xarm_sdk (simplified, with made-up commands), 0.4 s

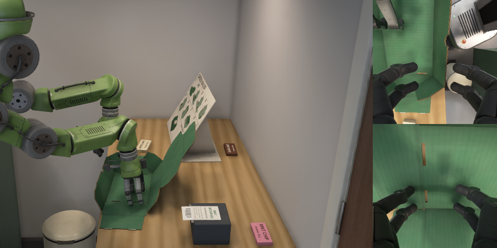R 458 -128 18, 15 -7 -99, 45 90 1, 68, tips 18 -41 144, 18 43 144, -18 42 144, -18 -41 144. L 432 53 102, -4 -10 -99, -88 48 -1, 55, tips 19 36 136, 18 -35 136, -18 -36 136, -18 36 136. Base. Camera -105 -1445 861, 46 81 -37, 88 -48 4
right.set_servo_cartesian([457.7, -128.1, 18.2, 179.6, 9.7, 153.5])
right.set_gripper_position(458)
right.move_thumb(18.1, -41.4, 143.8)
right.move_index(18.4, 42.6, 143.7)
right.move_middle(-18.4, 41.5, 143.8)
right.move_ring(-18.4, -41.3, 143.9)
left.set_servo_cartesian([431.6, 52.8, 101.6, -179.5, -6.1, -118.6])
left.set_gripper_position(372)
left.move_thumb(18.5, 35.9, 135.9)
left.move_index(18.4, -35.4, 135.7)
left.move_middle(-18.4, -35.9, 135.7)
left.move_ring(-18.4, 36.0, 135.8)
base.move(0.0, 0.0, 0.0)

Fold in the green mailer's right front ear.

right.set_servo_cartesian([455.7, -129.0, 25.3, 180.1, 10.0, 153.8])
right.set_gripper_position(233)
right.move_thumb(18.1, -25.4, 136.8)
right.move_index(18.4, 19.3, 135.1)
right.move_middle(-18.4, 19.7, 134.6)
right.move_ring(-18.4, -19.2, 134.7)
left.set_servo_cartesian([425.7, 59.6, 49.3, -179.6, -6.1, -118.6])
left.set_gripper_position(286)
left.move_thumb(18.5, 31.2, 131.2)
left.move_index(18.4, -27.0, 130.1)
left.move_middle(-18.4, -27.5, 130.1)
left.move_ring(-18.4, 28.9, 130.5)
